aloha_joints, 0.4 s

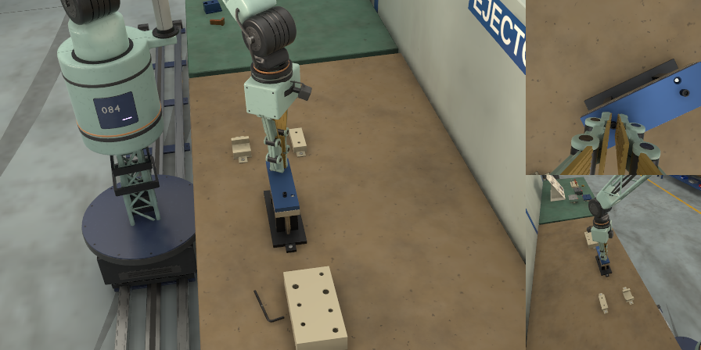R joints -26 42 90 0 47 157, 789 375 996, 0 0 -100, 75 -66 0, 8. Torso joints 145. Base. Camera 1993 101 1944, -77 15 -62, 25 97 -7
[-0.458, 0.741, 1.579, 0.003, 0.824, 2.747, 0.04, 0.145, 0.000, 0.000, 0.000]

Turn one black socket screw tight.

[-0.458, 0.740, 1.580, 0.003, 0.822, 2.955, 0.13, 0.145, 0.000, 0.000, 0.000]
